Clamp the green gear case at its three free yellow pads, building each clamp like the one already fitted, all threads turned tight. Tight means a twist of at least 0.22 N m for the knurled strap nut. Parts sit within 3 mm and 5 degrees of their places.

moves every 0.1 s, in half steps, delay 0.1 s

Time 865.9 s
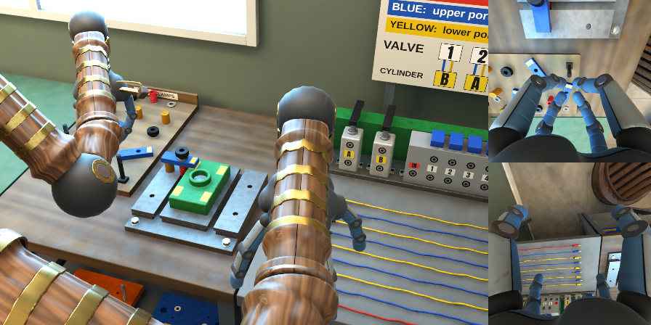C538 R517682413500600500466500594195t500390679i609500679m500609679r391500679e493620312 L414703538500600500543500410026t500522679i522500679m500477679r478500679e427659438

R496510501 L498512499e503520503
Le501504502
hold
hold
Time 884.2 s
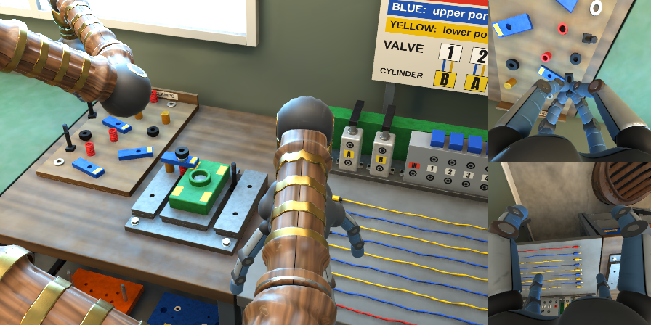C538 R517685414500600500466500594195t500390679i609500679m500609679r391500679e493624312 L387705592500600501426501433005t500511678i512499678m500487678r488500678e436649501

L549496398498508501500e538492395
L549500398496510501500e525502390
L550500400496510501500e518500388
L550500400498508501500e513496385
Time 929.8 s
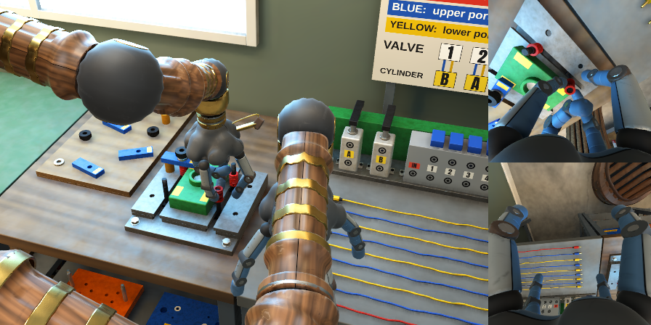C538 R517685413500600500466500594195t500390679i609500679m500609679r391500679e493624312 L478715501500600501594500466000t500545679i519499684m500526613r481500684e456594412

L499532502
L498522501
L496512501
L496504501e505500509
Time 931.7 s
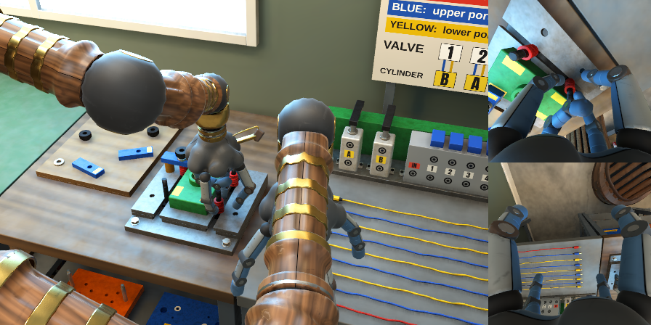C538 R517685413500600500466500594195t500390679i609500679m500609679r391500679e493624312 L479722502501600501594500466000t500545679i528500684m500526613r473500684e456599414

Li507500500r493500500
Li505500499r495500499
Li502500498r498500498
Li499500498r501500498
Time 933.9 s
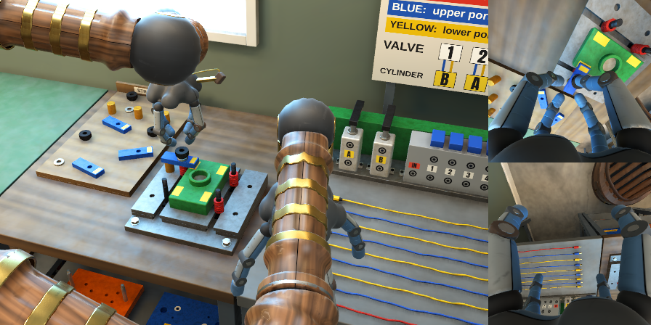C538 R517685413500600500466500594195t500390679i609500679m500609679r391500679e493624312 L453705545500600500580500440038t500529679i528500679m500471679r471500679e466600449

L445514595502522499500e495538597
L445514595502522499500e491532598
L442514594502520499500
L444512594502520499500
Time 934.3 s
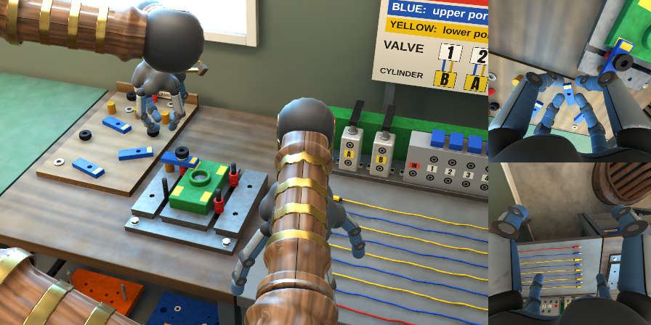C538 R517685413500600500466500594195t500390679i609500679m500609679r391500679e493624312 L441708566500600500569500428038t500529679i528500679m500471679r471500679e465607470

L445512595502520499500e474530598
L444514594500518500500e470524599
L444514594501516498500e466524596
L446516593501516498500e461524593
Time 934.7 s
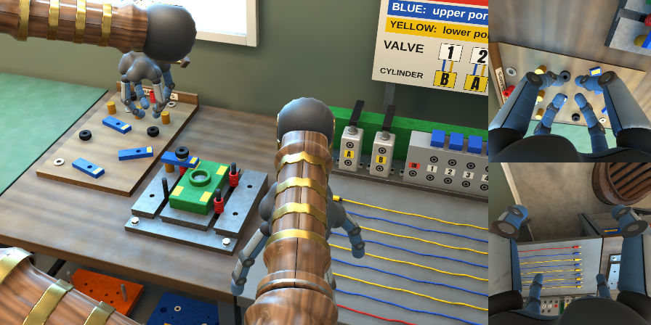C538 R517685413500600500466500594195t500390679i609500679m500609679r391500679e493624312 L429712587500600499558500418038t500529679i528500679m500471679r471500679e459613492

L446516591502514499500e456522590
L452522577502512499500e456522576
L464528559502508499500e462520558
L478528535
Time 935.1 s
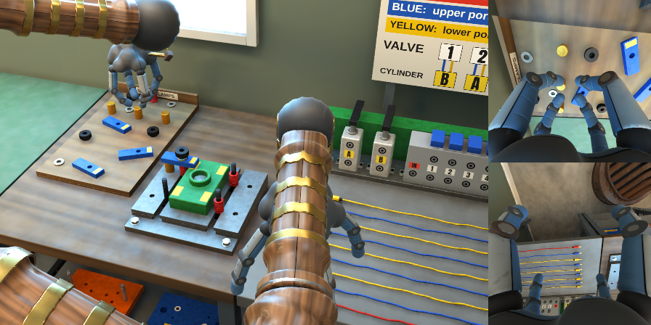C538 R517685414500600500466500594195t500390679i609500679m500609679r391500679e493624312 L418716607500600499548499412038t500529679i528500679m500471679r471500679e450618512

L491520515
L499510502
hold
hold
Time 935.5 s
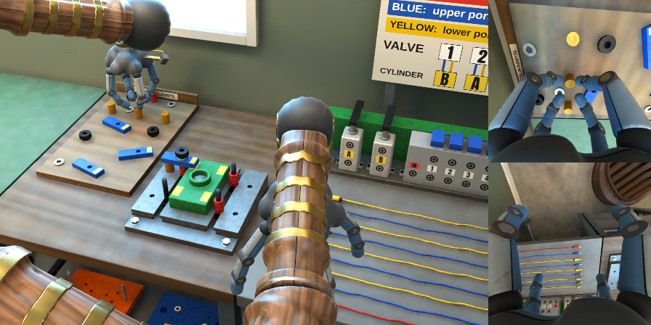C538 R517685414500600500466500594195t500390679i609500679m500609679r391500679e493624312 L415721612500600499547499412038t500529679i528500679m500471679r471500679e445621518

hold
hold
hold
L499498496
L501498496
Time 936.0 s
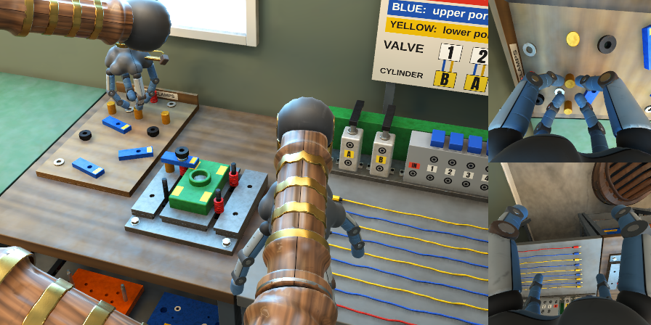C538 R517685414500600500466500594195t500390679i609500679m500609679r391500679e493624312 L415721612500600500547500412038t500529679i528500679m500471679r471500679e445621517

hold
hold
hold
L499506498502502499500
L499516498
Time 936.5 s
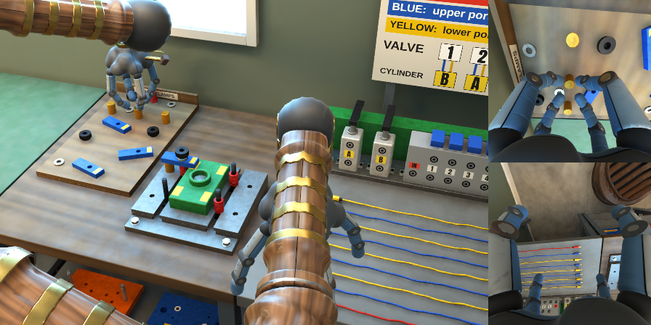C538 R517685414500600500466500594195t500390679i609500679m500609679r391500679e493624312 L415721612500600500547500412038t500529679i528500679m500471679r471500679e446621517

L499524498
L499524498
L498520499
L498512499
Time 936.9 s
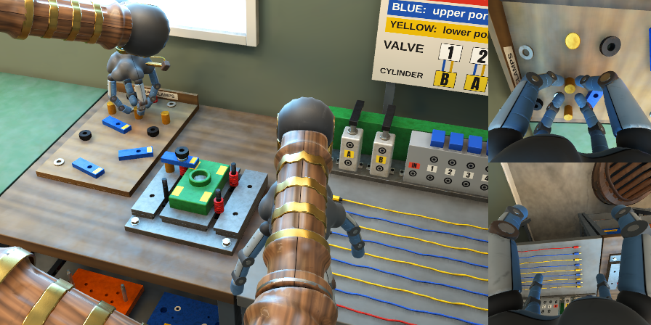C538 R517685414500600500466500594195t500390679i609500679m500609679r391500679e493624312 L416726612500600500546500411038t500529679i528500679m500471679r471500679e444624517

L498504499
hold
hold
Lt500497500i497500500m500502500r503500500
Lt500495500i495500500m500504500r505500500
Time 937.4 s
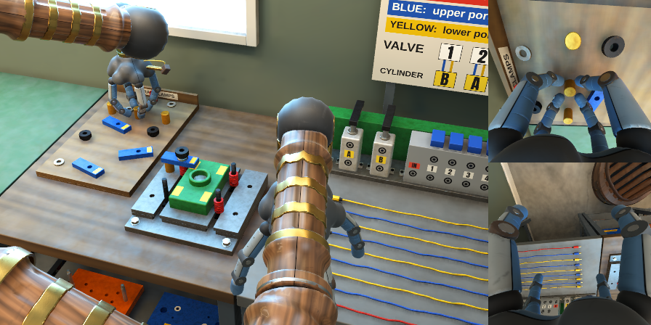C538 R517685414500600500466500594195t500390679i609500679m500609679r391500679e493624312 L415728612500600500546500411038t500529679i528500679m500471679r471500679e444625517

Lt500495500i495500500m500504500r505500500
Lt500495500i495500500m500505500r505500500
Lt500495500i495500500m500505500r505500500
Lt500495500i495500500m500505500r506500500
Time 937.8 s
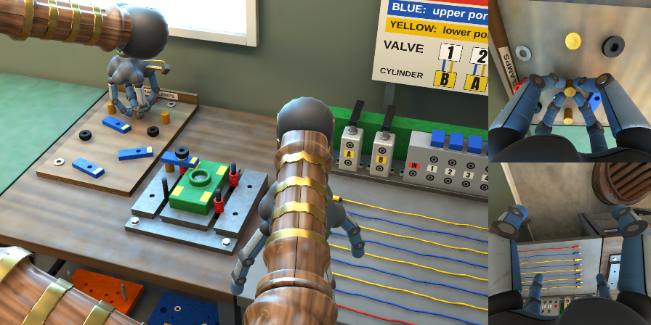C538 R517685414500600500466500594195t500390679i609500679m500609679r391500679e493624312 L415728612500600500546500411028t500523679i523500679m500475679r476500679e444625517

Lt500501500i494500500m500505500r506500500
Lt500501500i499500500m500505500r501500500
Lt500496498i495500497m500504498r506500497
Lt500489495i486500492m500512493r514500492
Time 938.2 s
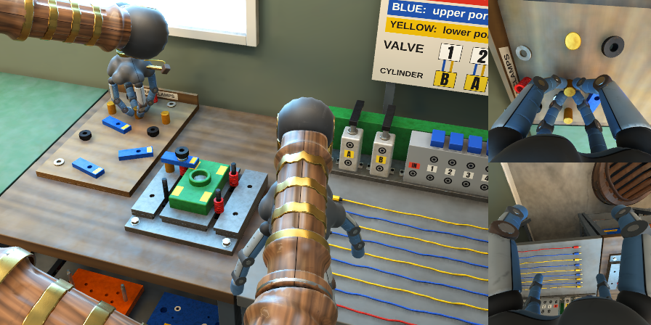C538 R517685414500600500466500594195t500390679i609500679m500609679r391500679e493624312 L415728612500600501546500411022t500522679i520500680m500480680r480500680e444625517

Lt500484492i479500487m500519488r522500487
Lt500484491i477500486m500521487r523500486
L499494498t500485492
L501484496
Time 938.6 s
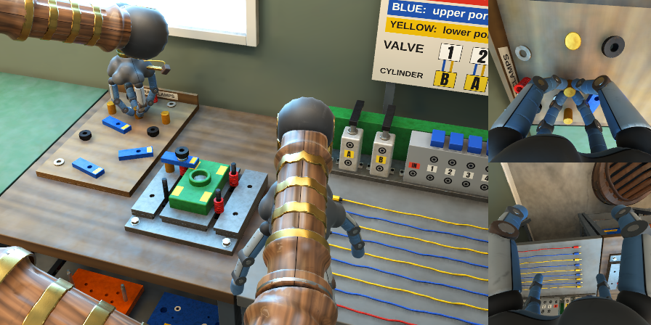C538 R517685414500600500466500594195t500390679i609500679m500609679r391500679e493624312 L415728612500600500546500411018t500519678i519500679m500481678r481500679e444625517

L506470490e514482490
L523454469i478499487m499520488e531474467
L542448447e542472441
L558454429502502499500e547476421
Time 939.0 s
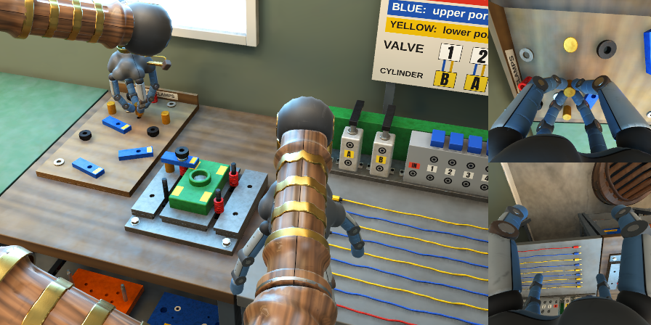C538 R517685414500600500466500594195t500390679i609500679m500609679r391500679e493624312 L418723609501600501546500411018t500519678i519500679m500481678r482500679e447621513

L564466421504502499500e546478409
L567476418e539484407
L567478418502500499500e533486406
L566480420502500499500e529484405
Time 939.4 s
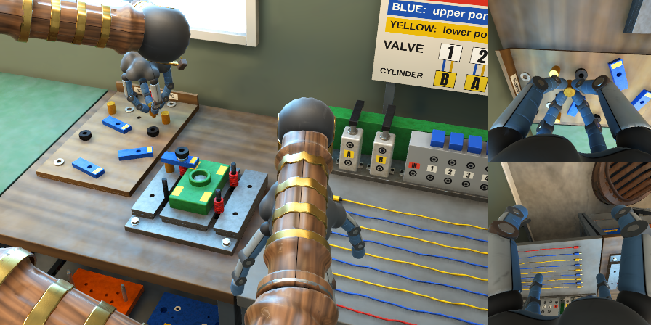C538 R517685413500600500466500594195t500390679i609500679m500609679r391500679e493624312 L432715593501600503546502411018t500519678i519500679m500481678r482500679e458616494

L566480420504502499500e523482407
L568480420504502499500e518482404
L568480420504502499500e512482406
L568480420504500499500e509480409
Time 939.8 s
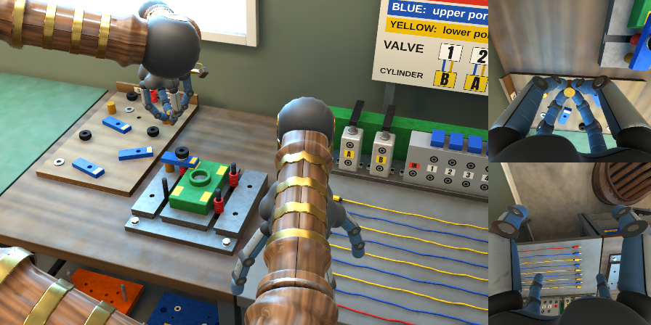C538 R517685413500600500466500594195t500390679i609500679m500609679r391500679e493624312 L447711576502600507545505411018t500519678i519500679m500481678r482500679e463612472

L566480420504500499500e503482410
L565482418503502497500e499480411
L566480420503502497500e496476416
L566480420
